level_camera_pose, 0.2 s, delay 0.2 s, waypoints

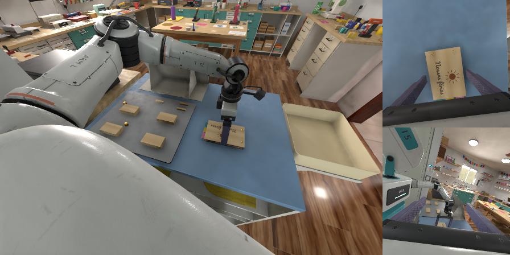R 386 20 92, -82 7 57, 55 -16 82, 128. L 150 430 354, 9 100 -2, -26 0 -96, 126. Base. Head 34 50. Camera 470, 0 76 65, 100 0 0
R597505273418507557555484582128 L538608338509600498474500404126 B500500500 E500500

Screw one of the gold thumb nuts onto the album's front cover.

R596505273 L521599340508600499494499400086 B499500500 E497496
